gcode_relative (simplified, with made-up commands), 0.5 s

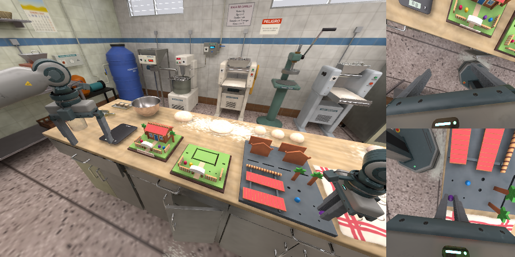R 303 -498 77, 0 0 -100, 89 -45 0, 18. L 574 364 253, 0 0 -100, 0 -100 0, 128. Base. Camera 141 -9 594, 82 -7 -57, -9 -100 0

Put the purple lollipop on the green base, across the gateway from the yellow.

T1 G91 G1 X59.6 Y86.9 Z43.8 A0.0 B0.0 C0.0 S11.7
T2 G91 G1 X0.4 Y0.0 Z-0.2
